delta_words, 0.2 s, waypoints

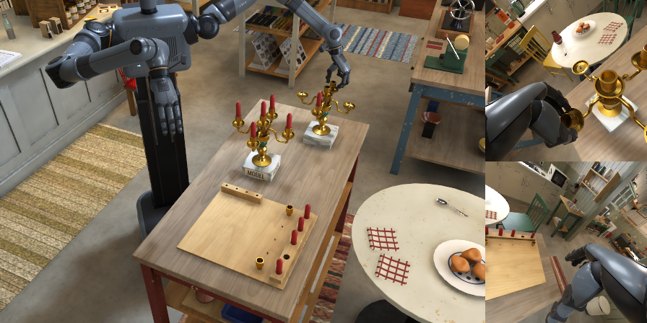R -225 781 1171, 0 100 0, 30 0 -95, 96, tips 17 -13 122, 29 106 123, 6 107 125, -18 107 121. L 410 964 1740, -26 96 11, -82 -28 49, 35, tips 17 -21 124, 26 -72 125, 6 -72 125, -13 -40 67. Base. Camera 1205, 0 63 78, 100 0 0

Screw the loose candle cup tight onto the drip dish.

R right 0t500500500 L right 0 tipaway 0 close 7t500495500i500504500m500505500r500500500 B500500500
